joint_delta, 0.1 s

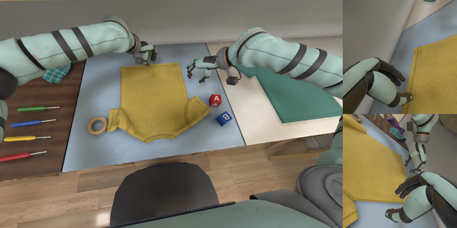R joints 68 79 -49 121 99 -55 19, 520 -170 82, 6 8 -99, 59 80 10, 34, tips 13 16 105, 18 62 106, 3 63 105. L joints 97 43 -76 82 86 -50 36, 658 4 55, 7 -6 -100, -72 69 -9, 25, tips 13 -21 104, 17 -58 105, 3 -58 105. Torso joints 122. Base. Head -9 49. Camera 220 -13 439, 40 -10 -91, -14 -99 4

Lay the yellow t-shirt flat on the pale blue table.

R487522509519584488396501t500500500m500500500 L505461511453570491391500t500500500i500500500m500501499 B500500500
